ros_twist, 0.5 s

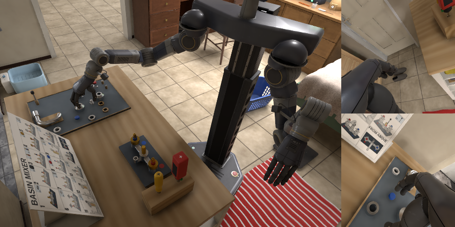R 521 -499 944, 0 0 -100, 97 -26 0, 65, tips 15 7 124, 24 87 126, 7 86 125, -10 40 66, -21 39 60. L 346 350 1016, 0 0 -100, -100 0 0, 96, tips 15 12 123, 21 -106 124, 4 -106 125, -13 -107 122, -28 -104 102. Base. Camera 937 320 1693, -58 -43 -70, -62 78 4

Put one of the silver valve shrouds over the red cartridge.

right_twist: {linear: {x: 0.002, y: -0.173, z: -0.061}, angular: {x: 0.00, y: -0.01, z: 0.02}}
right_gripper: {position: 0.065}
right_thumb: {thumb_x: 0.000, thumb_y: 0.000, thumb_z: 0.000}
right_index: {index_x: 0.000, index_y: 0.000, index_z: 0.000}
right_middle: {middle_x: 0.000, middle_y: 0.000, middle_z: 0.000}
right_ring: {ring_x: 0.000, ring_y: 0.000, ring_z: 0.000}
right_little: {little_x: 0.000, little_y: 0.000, little_z: 0.000}
left_twist: {linear: {x: 0.000, y: -0.001, z: 0.000}, angular: {x: 0.00, y: 0.00, z: 0.00}}
left_gripper: {position: 0.096}
left_thumb: {thumb_x: 0.000, thumb_y: 0.000, thumb_z: 0.000}
left_index: {index_x: 0.000, index_y: 0.000, index_z: 0.000}
left_middle: {middle_x: 0.000, middle_y: 0.000, middle_z: 0.000}
left_ring: {ring_x: 0.000, ring_y: 0.000, ring_z: 0.000}
left_little: {little_x: 0.000, little_y: 0.000, little_z: 0.000}
cmd_vel: {linear: {x: 0.000, y: 0.000}, angular: {z: 0.000}}
